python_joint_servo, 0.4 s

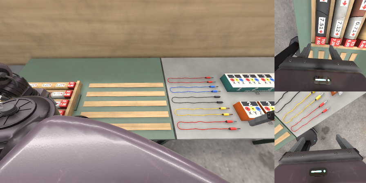R joints -16 128 11 116 -65 28 132, 408 -368 258, 0 0 -100, -1 -100 0, 110. L joints 72 138 -95 122 -68 2 10, 119 541 129, 0 0 -100, 90 44 0, 63. Torso joints 778. Base. Head 26 57. Camera 115 31 652, 49 24 -84, 43 -90 0
right.servo_j([-0.280, 2.228, 0.200, 2.031, -1.139, 0.492, 2.312])
right.gripper.move(0.110)
left.servo_j([1.254, 2.406, -1.661, 2.131, -1.188, 0.035, 0.178])
left.gripper.move(0.063)
torso.move(0.778)
base.move(0.000, 0.000, 0.000)
head.move(0.450, 0.994)

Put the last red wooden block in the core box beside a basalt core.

right.servo_j([-0.278, 2.229, 0.201, 2.032, -1.140, 0.493, 2.312])
left.servo_j([1.132, 2.470, -1.461, 2.176, -1.235, 0.179, 0.210])
